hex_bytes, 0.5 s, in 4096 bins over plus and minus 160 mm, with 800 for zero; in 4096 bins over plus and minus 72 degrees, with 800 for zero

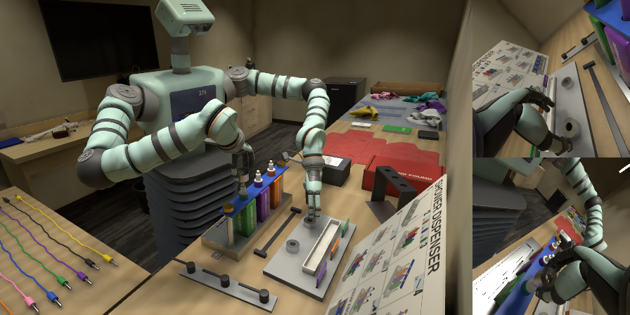R -3 333 649, 0 100 0, 60 0 80, 29, tips 13 18 104, 21 59 105, 6 58 105. L 192 466 677, 0 100 0, 3 0 100, 60, tips 13 -3 105, 20 -76 105, 5 -76 105. Base. Camera 544, -2 40 92, 100 6 0

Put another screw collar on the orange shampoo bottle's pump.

800800800800800800D3A81180280080080080080080080080B7FCA278067FC80072D8007A280180087680080086C801800800800
